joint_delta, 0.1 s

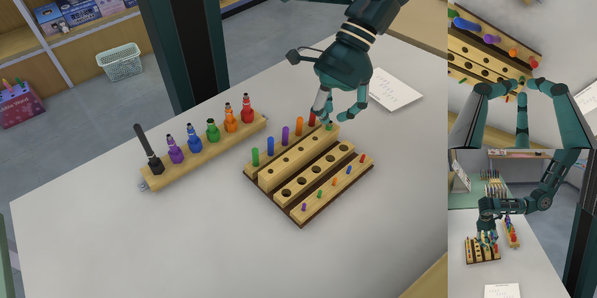R joints -9 21 78 -41 -103 -89, 492 -5 100, 0 -1 -100, 0 100 -1, 20, tips 0 -18 152, 15 9 152, -16 9 152. Torso joints 817. Camera 746 -411 546, -56 31 -77, 59 80 -11

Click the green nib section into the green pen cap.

R501499499502504503501t500500500i500500500m500500500
